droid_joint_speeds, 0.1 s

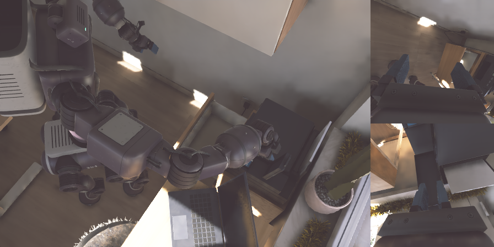R joints 83 63 -89 74 -108 56 -96, 770 -402 565, 34 -21 -92, 69 72 9, 22. L joints 8 70 -52 117 4 -41 -48, 395 358 356, 51 -7 -86, 68 -58 45, 94. Torso joints 206. Camera 357 -801 1825, 8 43 -90, 98 -21 -1

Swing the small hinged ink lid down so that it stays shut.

[0.10, -0.11, 0.15, -0.68, 0.30, -0.02, -0.64, 1.00, 0.01, 0.00, 0.00, -0.01, 0.01, 0.01, 0.00, 0.00, 0.000]
